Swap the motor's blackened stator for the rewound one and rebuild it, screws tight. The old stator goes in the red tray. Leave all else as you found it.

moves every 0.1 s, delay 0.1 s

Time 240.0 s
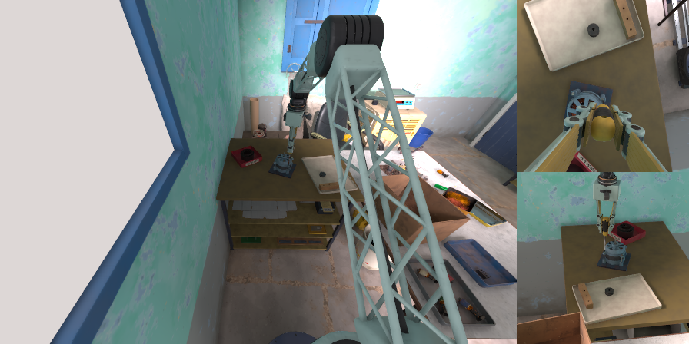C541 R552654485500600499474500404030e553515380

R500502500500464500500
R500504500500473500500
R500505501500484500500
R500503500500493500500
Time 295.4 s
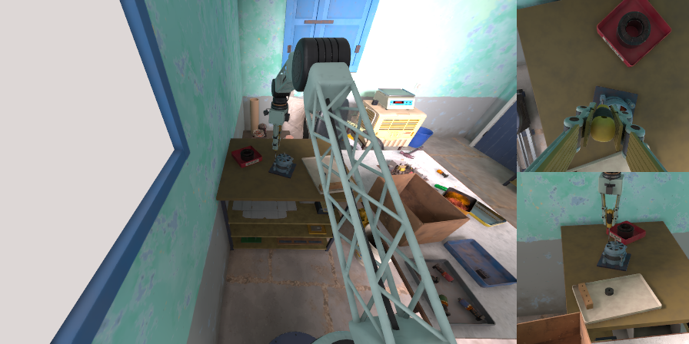C541 R531655494500600500542500591029e541525385

R500502500500542500500
R500502501500541500500
R500502501500537500500
R500502500500526500500
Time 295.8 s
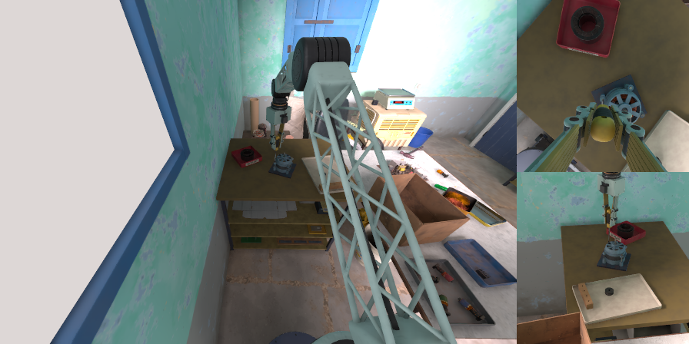C541 R531655494500600500586500551029e541525385

R500501500500513500500
R500498500500502500500
R500496500500491500500
R500495500500475500500
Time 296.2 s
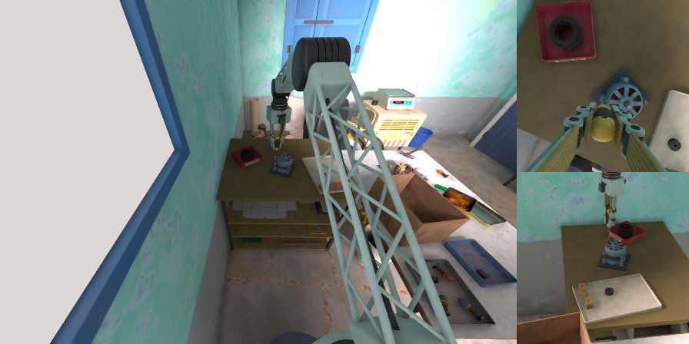C541 R531655494500600500595500530029e541525385

R500496500500464500500
R500499500499460500500
R500500500499460500500
R500500500500460500500
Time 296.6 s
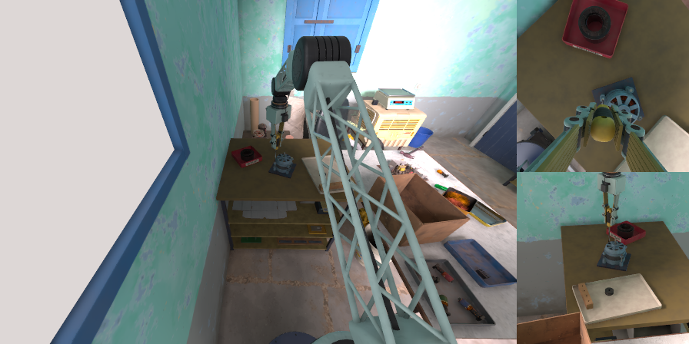C541 R531653494500600500571500570029e541525385

R500499499500459500500
R500499499500459500500
R500500500500459500500
R500500500500459500500
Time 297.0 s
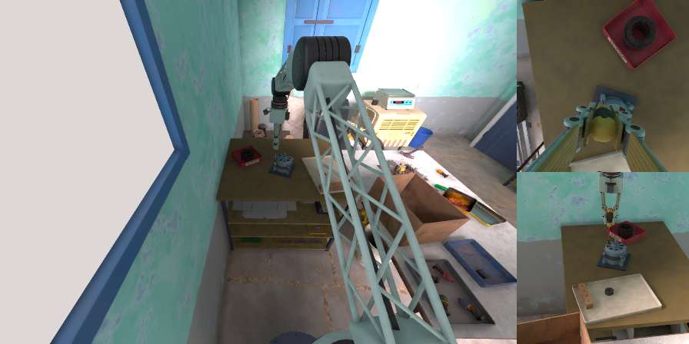C541 R531653494500600500518500598029e541525385

R500500499500460500500
R500500499500460500500
R500500500500459500500
R500500500500459500500
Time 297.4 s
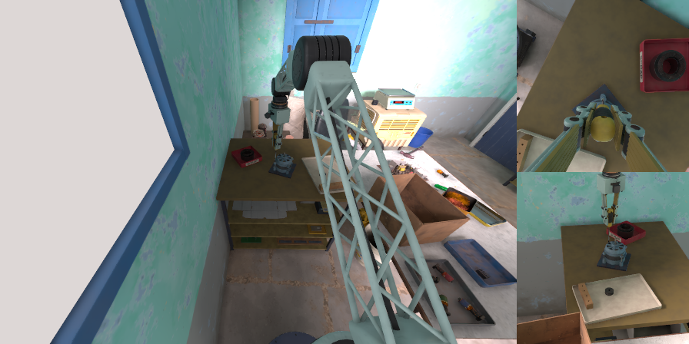C541 R531653494500600500458500591029e541524384

R500500500500460500500
R501500500500459500500
R501500500500459500500
R500500500500460500500
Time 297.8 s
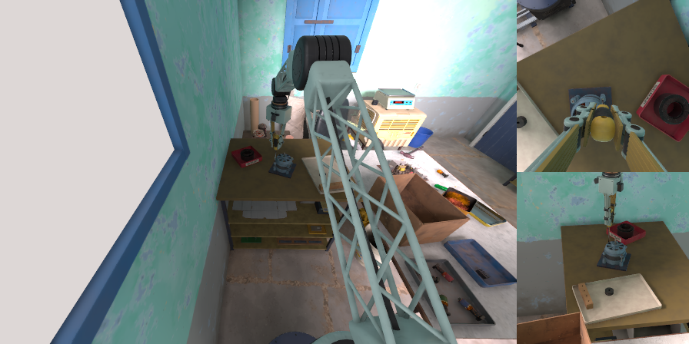C541 R531653494500600500413500550029e541524384

R500500500500460500500
R500500500500459499500
R501500500500459500500
R500500500500459500500
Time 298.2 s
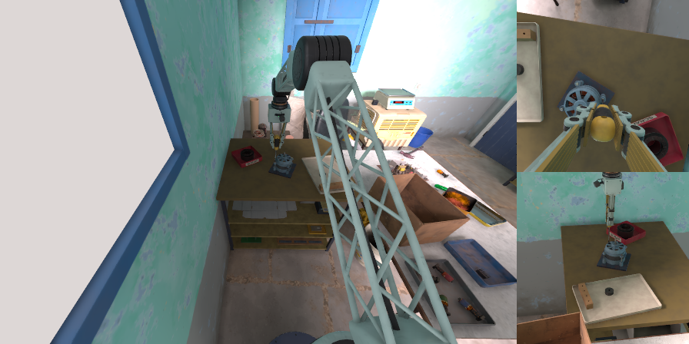C541 R531653494500600500400500492029e541525384

R500500500500459500500
R500500500500459500500
R501500500500459500500
R501500501500460500500
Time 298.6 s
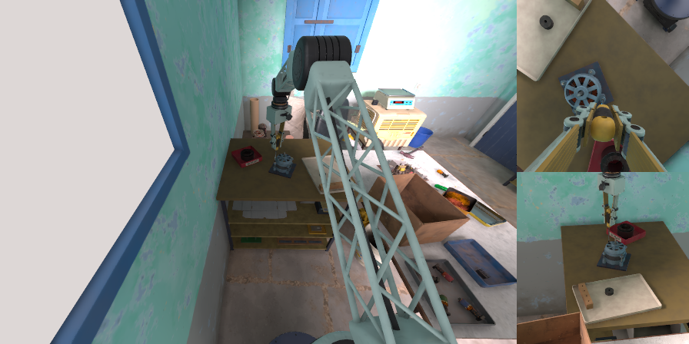C541 R531654494500600500424500435029e541525385

R500500501500460500500
R500500500500459500500
R500500500500459500500
R500499500500459500500
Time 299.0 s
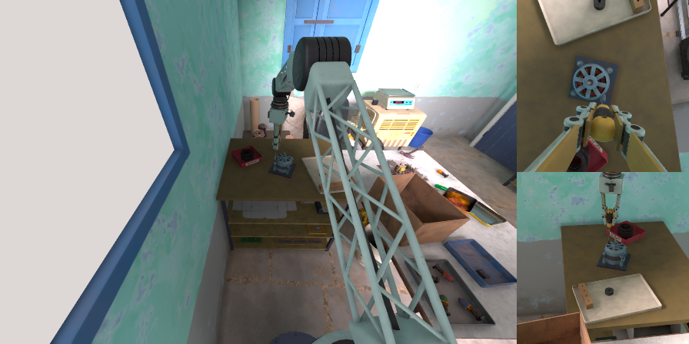C541 R531654494500600500475500403029e541525385

R500501500500464500500
R500504500500473500500
R500506500500484500500
R500503500500493500500
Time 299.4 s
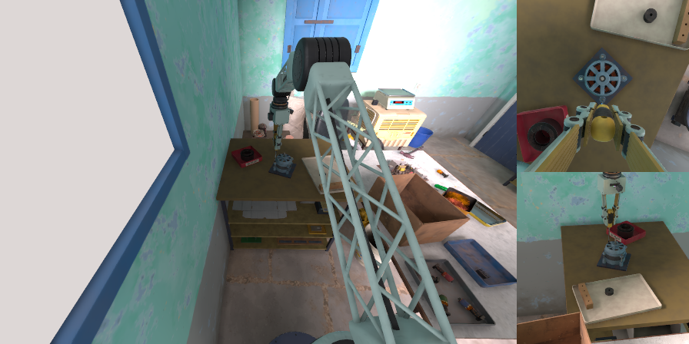C541 R531654494500600500526500404029e541525385

hold
R500502500
hold
R500502500500510500500
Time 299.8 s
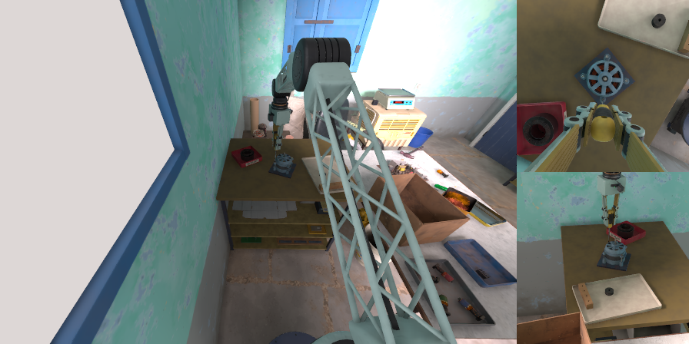C541 R531655494500600500533500405029e541526385

R500502500500526500500
R500502500500537500500
R500502500500541500500
R500502499500542500500
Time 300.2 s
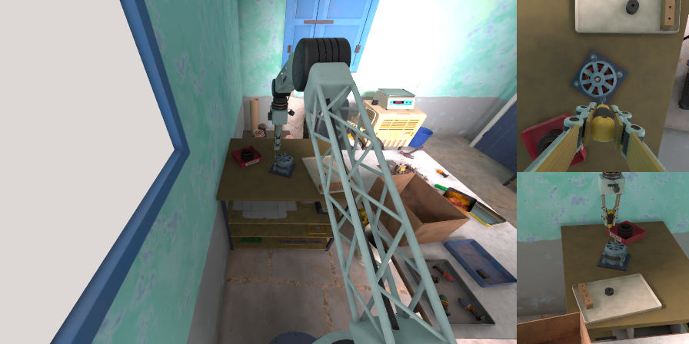C541 R531655494500600500494500400029e541526385

R500502499500542500500
R500502500500542500500
R500502500500541500500
R500502500500541500500
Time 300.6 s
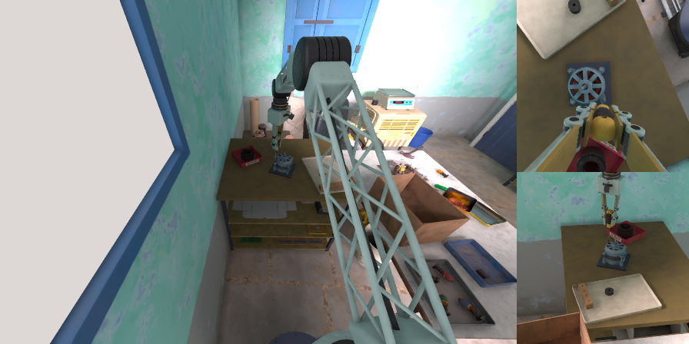C541 R531655494500600500438500422029e541525385

R500502500500542500500
R500502500499542500500
R499502500500542500500
R499502500500542500500
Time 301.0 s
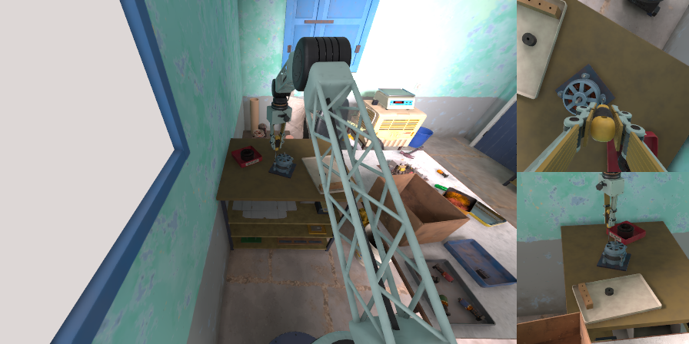C541 R531655494500600500404500472029e541525385

R499502500500542500500
R500502501499541500500
R500502500500541500500
R500502500500542500500
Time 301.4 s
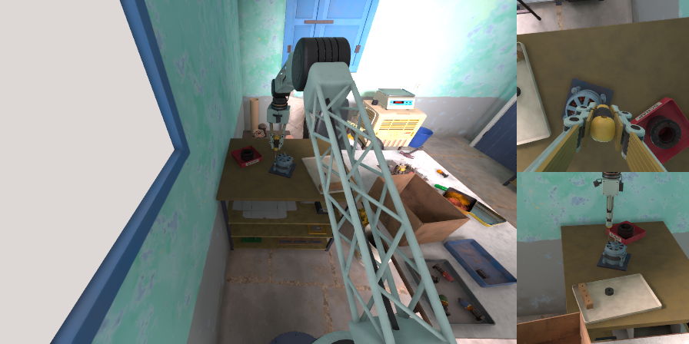C541 R531655494500600500405500532029e541525385

R500502500500541500500
R500502500500541500500
R500502501500541500500
R500502501500542500500
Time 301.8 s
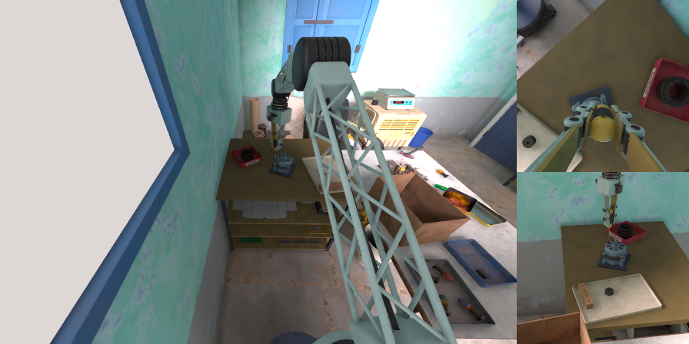C541 R531655494500600500440500580029e541525385

R500502501500542500500
R500502500500541500500
R500502500500541500500
R500502500500542500500
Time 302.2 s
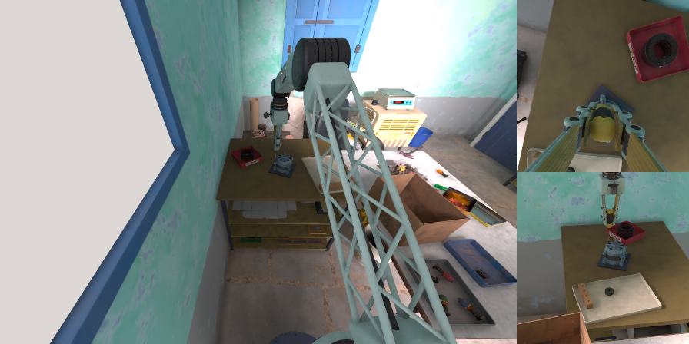C541 R531655494500600500497500600029e541525385

R500502500500542500500
R500502500500541500500
R500502501500541500500
R500502501500541500500
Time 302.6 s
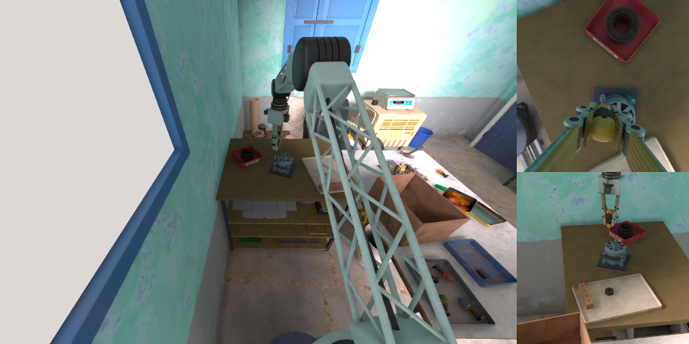C541 R530655494500600501555500584029e541525385

R500502501500541500500
R501502500500541500500
R501502500500532500500
R500502500500519500500
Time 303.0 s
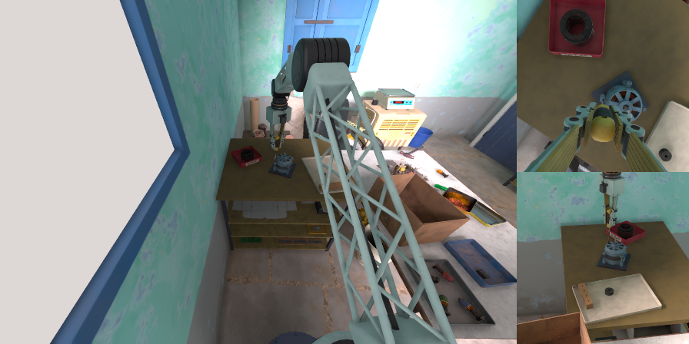C541 R531655494500600500592500539029e541526385

R500500500500507500500
R500497500500497500500
R500495500500483500500
R500495500500469500500
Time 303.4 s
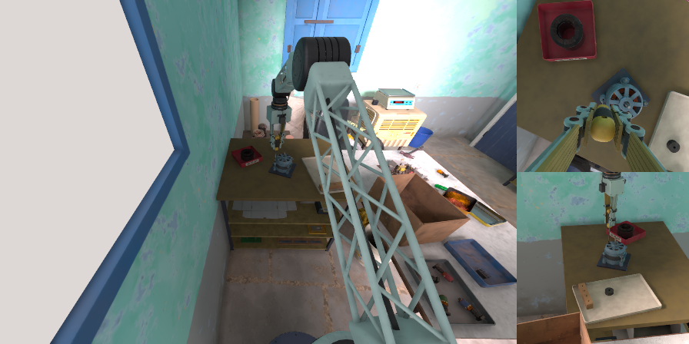C541 R531654494500600500594500535029e541525385

R500498500499461500500
R500499500499459500500
R500500500500460500500
R500500499500460500500
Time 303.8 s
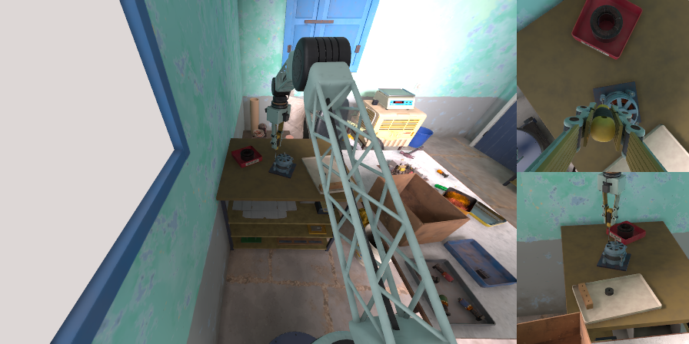C541 R531653494500600500560500580029e541525385

R499500499500460500500
R499500500500459500500
R500500500500459500500
R501500500500460500500
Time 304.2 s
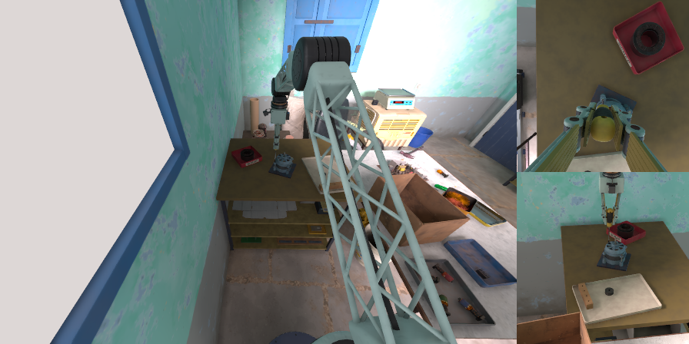C541 R530653494500600500503500600029e541525385

R500500499500460500500
R500500499500460500500
R500500500500460500500
R501500500500460500500
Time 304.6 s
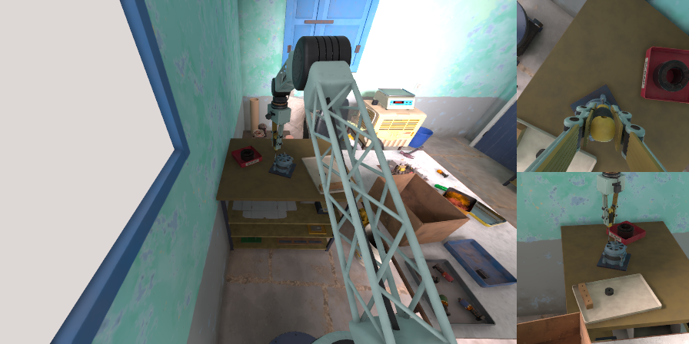C541 R531654494500600500446500584029e541525385

R501500500500459500500
R500500500500459500500
R500500500500460500500
R500500500500460500500
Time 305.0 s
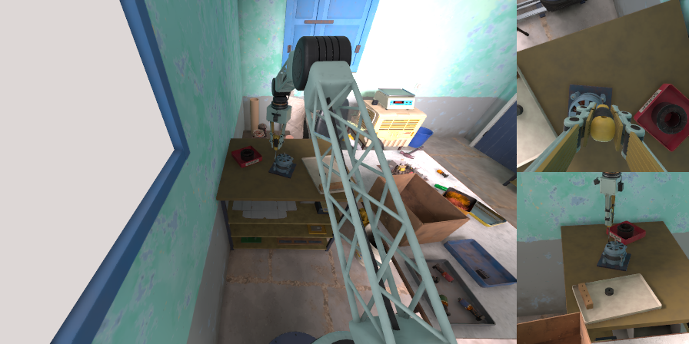C541 R531654494500600500408500538029e541525385

R500500500500459500500
R500500500500462500500
R501503500500470500500
R501505500500479500500
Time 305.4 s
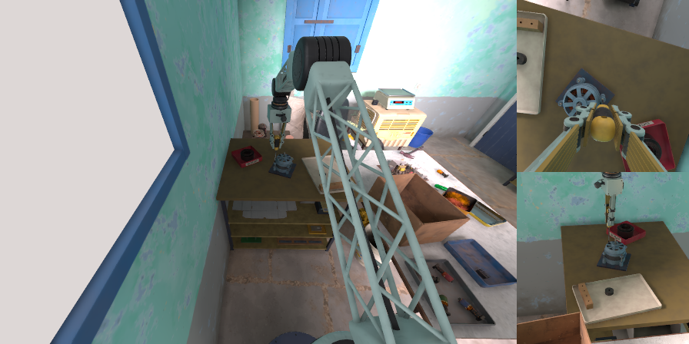C541 R531654494500600500402500482029e541525385

R500504500500489500500
hold
hold
R500502500500518500500
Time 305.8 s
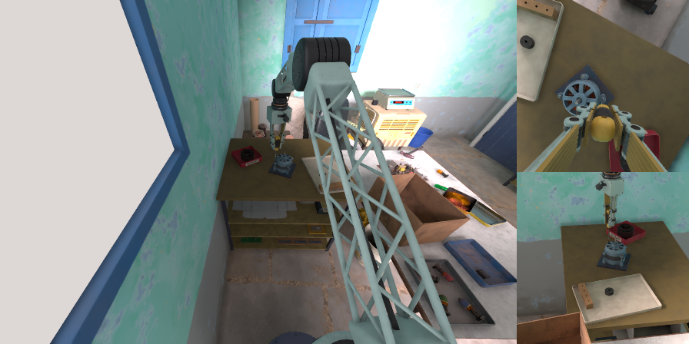C541 R531655494500600500405500468029e541525385

R500502500500535500500
R500502500500542500500
R500502500500543500500
R499502500500543500500
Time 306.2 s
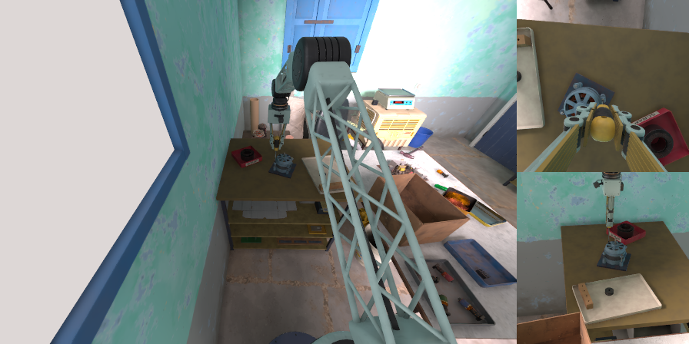C541 R531655494500600500401500515029e541525385

R499502500500542500500
R500502501500542500500
R500502501500543500500
R500502501500543500500
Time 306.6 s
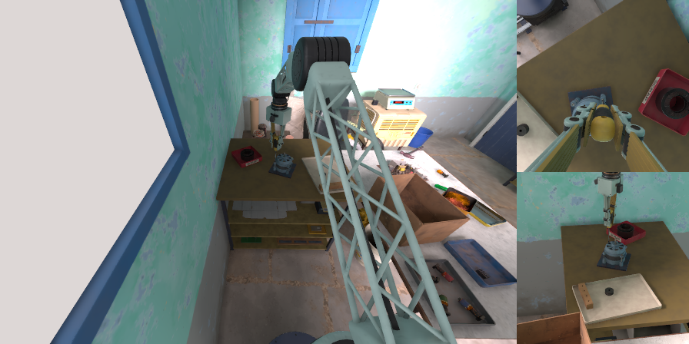C541 R531655494500600500429500570029e541525385

R500502500500542500500
R500502500500543500500
R500502500500543500500
R500502500500542500500
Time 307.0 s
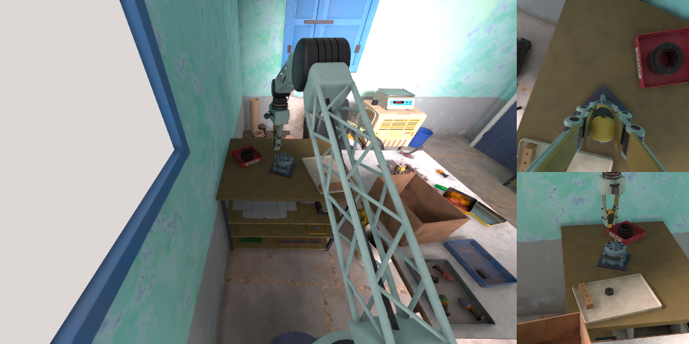C541 R531655494500600500483500599029e541526385

R500502500500543500500
R500502501500543500500
R500502501500543500500
R500502501500543500500
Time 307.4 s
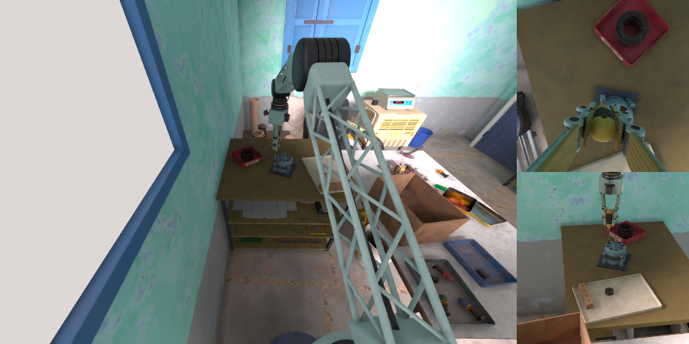C541 R531655494500600500544500590029e541525385

R500502500500542500500
R500502500500542500500
R501502500500541500500
R500502500500529500500
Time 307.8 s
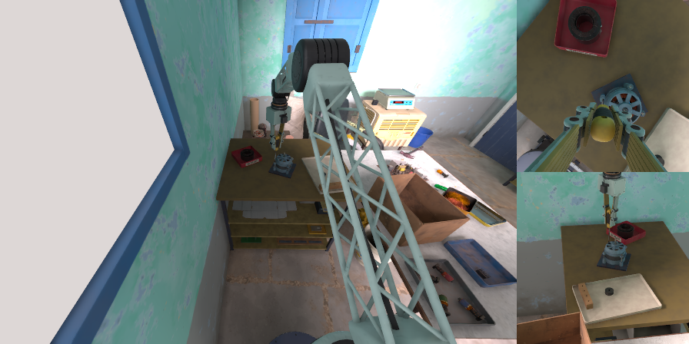C541 R531655494500600500588500548029e541526385

R500501499500516500500
R500499500500503500500
R500496500500493500500
R500495500500478500500
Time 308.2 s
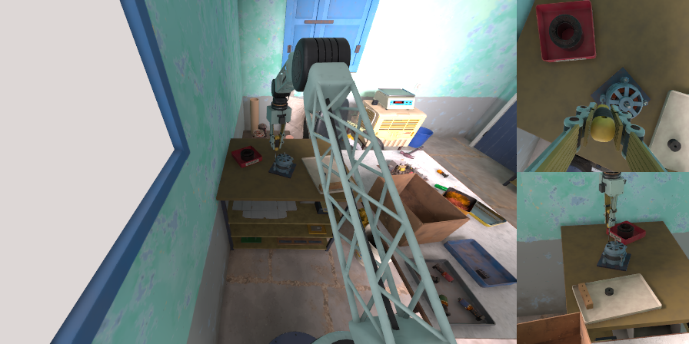C541 R531655494500600500595500532029e541526385

R500496499500466500500
R500498499500461500500
R500499500500460500500
R500500500500459500500
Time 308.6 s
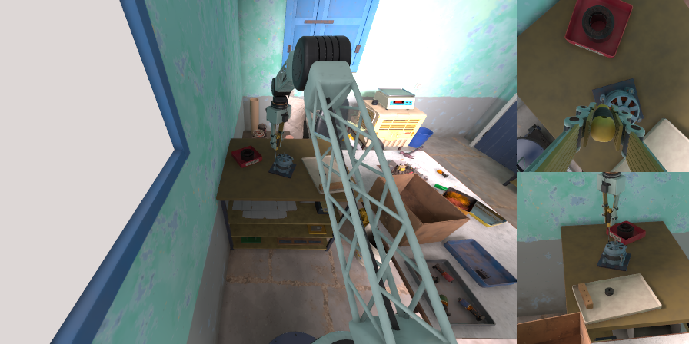C541 R531653494500600500568500573029e541525385

R500500500500459500500
R500500500500460500500
R500499500500460500500
R500500499500459500500
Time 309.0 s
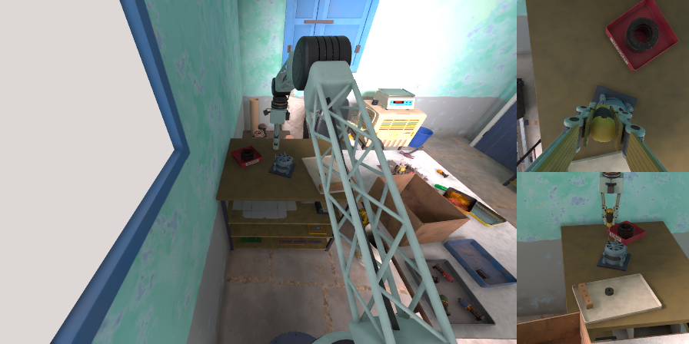C541 R531653494500600500514500599029e541525385

R500500499500459500500
R500500500500459500500
R500500500500459500500
R500500500500459499500
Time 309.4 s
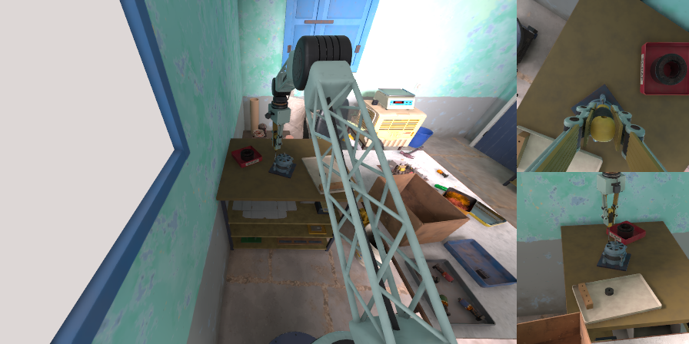C541 R531653494500600500454500589029e541524384

R500500500500460499500
R500500500500460500500
R501500500500459500500
R501500499500459500500
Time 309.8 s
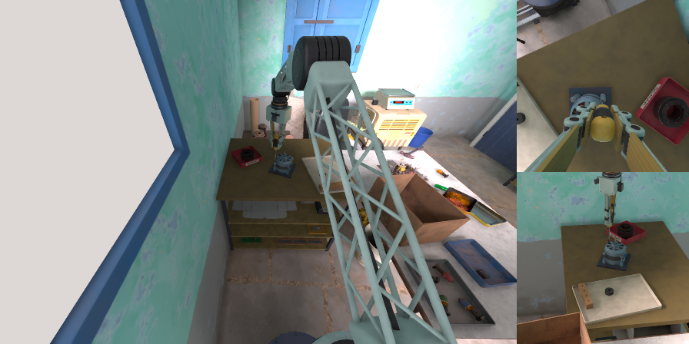C541 R531654494500600500412500547029e541525385

R500500500500459500500
R500500500500459500500
R500500500500459500500
R501500500500459500500
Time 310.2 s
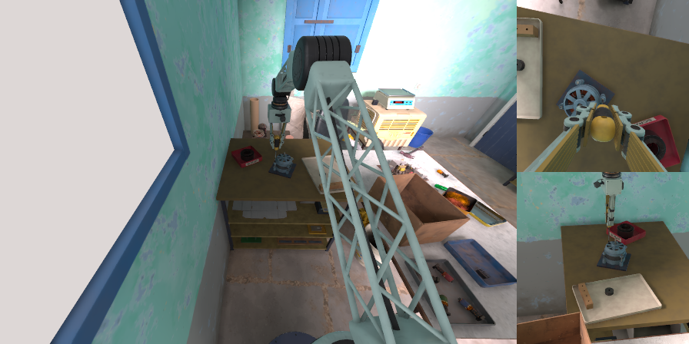C541 R531654493500600500401500487029e541525384

R501500501500459500500
R500500501500460500500
R500500500500460500500
R500500500500459499500
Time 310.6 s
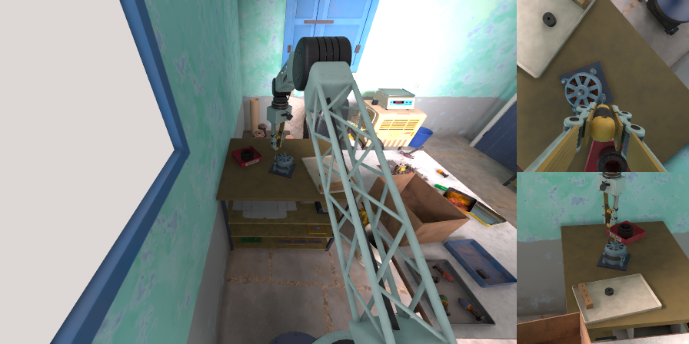C541 R531654494500600500426500432029e542525385

R500500500500459499500
R500500500500459500500
R500500500500459500500
R500499500500459500500
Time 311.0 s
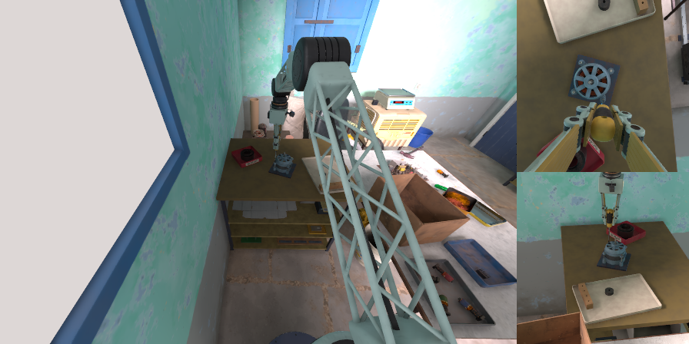C541 R531654494500600500479500402029e541525385

R500501500500463500500
R500504500500472500500
R500506500500482500500
R500503500500491500500
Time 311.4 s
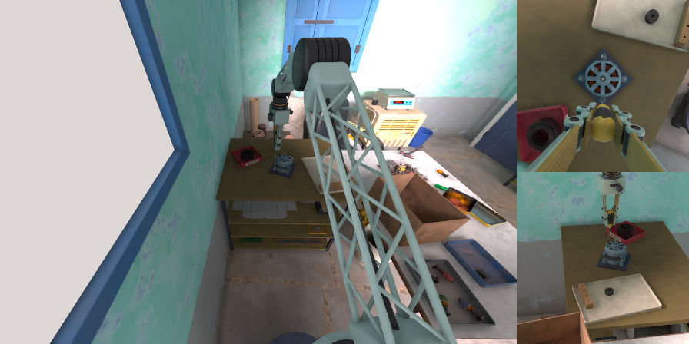C541 R531655494500600500528500404029e541525385

hold
hold
R500502500500517500500
R500502500500534500500
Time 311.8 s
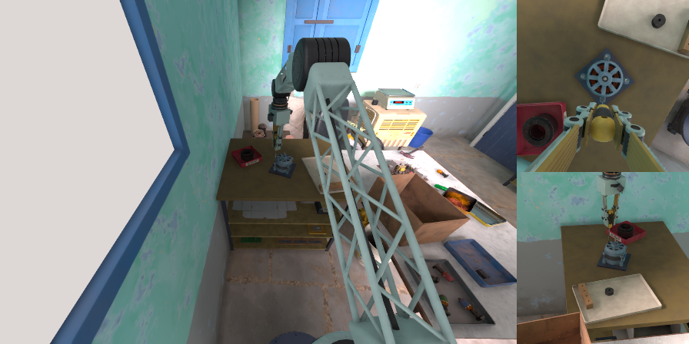C541 R531655494500600500530500405029e541525385

R500502500500541500500
R500502500500541500500
R500502500500541500500
R500502500500542500500
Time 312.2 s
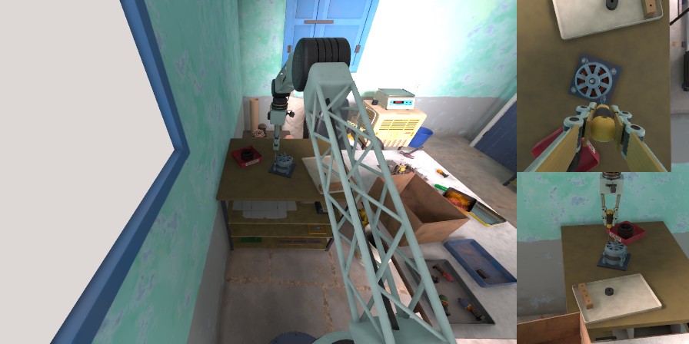C541 R531655494500600500472500404029e541525385

R500502500500542500500
R500502500500542500500
R500502499500537500500
R500502500500522500500
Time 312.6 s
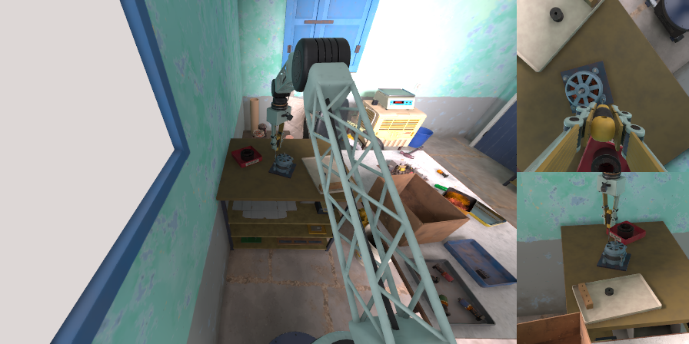C541 R531655494500600500423500436029e541526385

hold
hold
hold
R500504499501519500500
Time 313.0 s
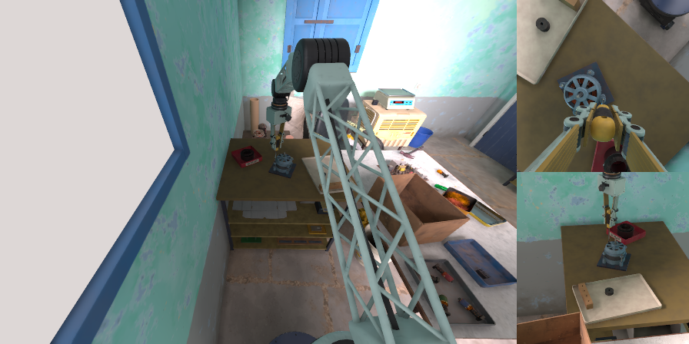C541 R531655494500600500416500445029e541526385

R500506499501536500500
R500507500500543500500
R500507501499541500500
R500507500500527500500
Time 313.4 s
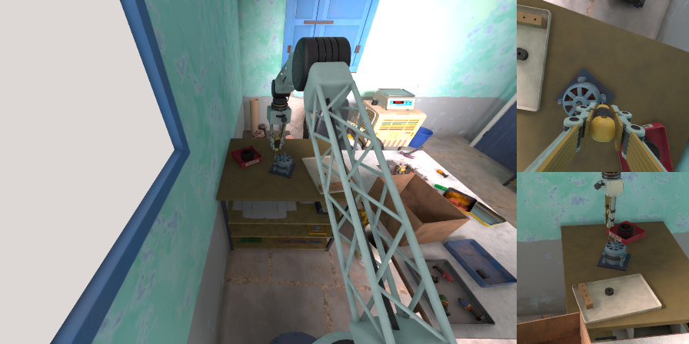C541 R531655494500600500401500489029e541525385

hold
hold
hold
R500506500499519500500
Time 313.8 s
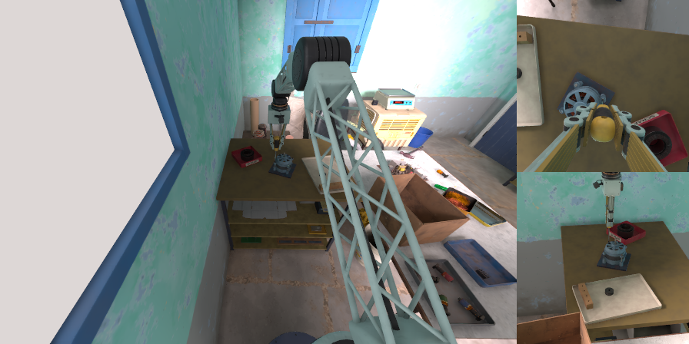C541 R531655494500600500400500504029e541525385

R500506500500537500500
R500506500500544500500
R500506500500544500500
R500506501500544500500
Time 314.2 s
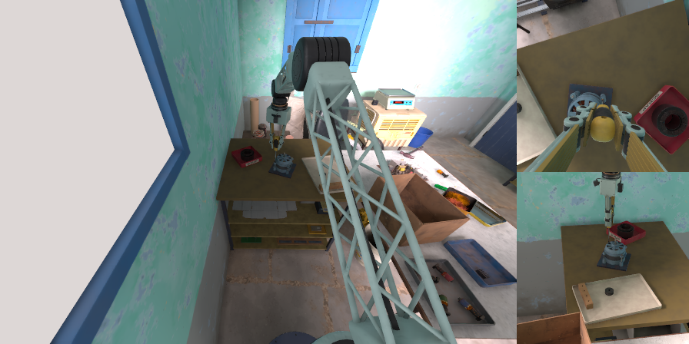C541 R531655494500600500413500549029e541525385

R500506501500544500500
R500506501500544500500
R500506500500544500500
R500506500500535500500
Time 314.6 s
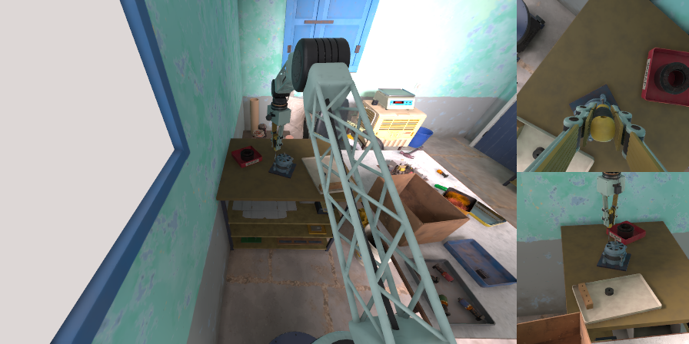C541 R531655494500600500457500590030e541526385

R500506500500518500500
hold
hold
R500506500500520500500
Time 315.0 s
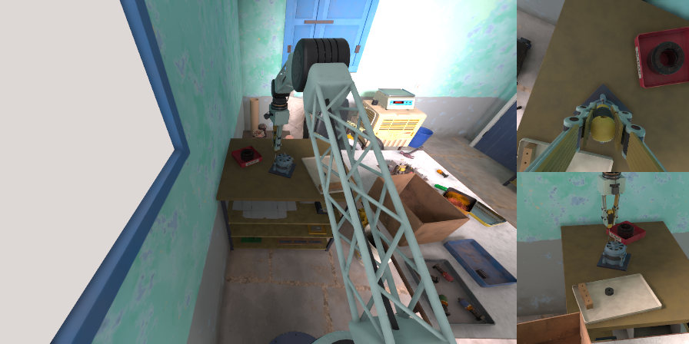C541 R531655494500600500476500597030e541526385

R500506500500537500500
R500506500500544500500
R500506500500545500500
R500506500500542500500
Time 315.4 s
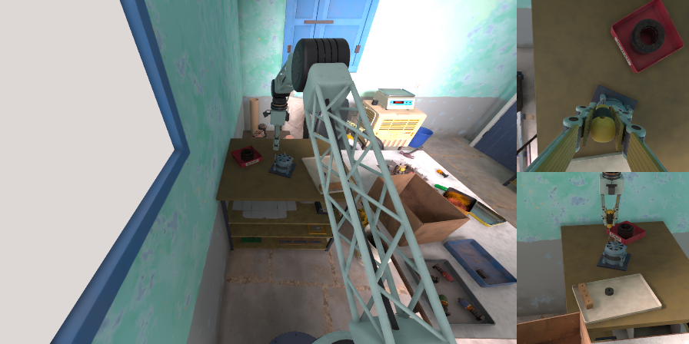C541 R531655494500600500522500598030e541526385

R500506500500528500500
R500506500500513500500
hold
hold
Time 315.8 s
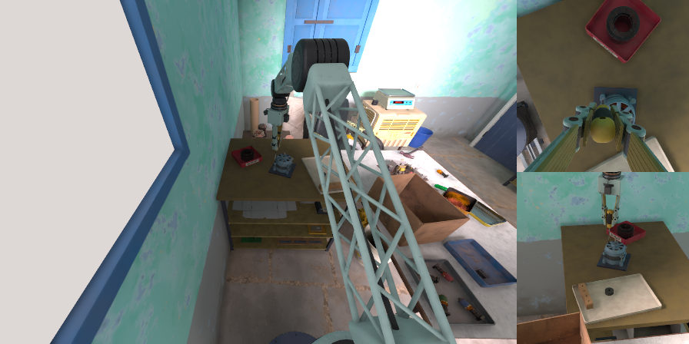C541 R531655494500600500548500588031e541526385

R500503499500499500500
R500500499500494500500
R500495500500494500500
R500491500499495500500
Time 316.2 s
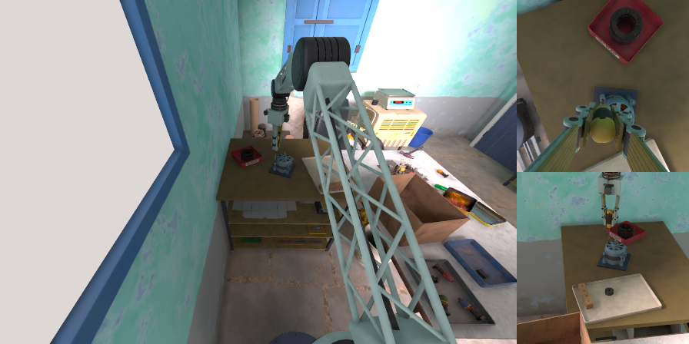C541 R531655494500600501543499590031e541525385

R500488500499483500500
R500488499500467500500
R501490497500460500500
R503494494500459500500
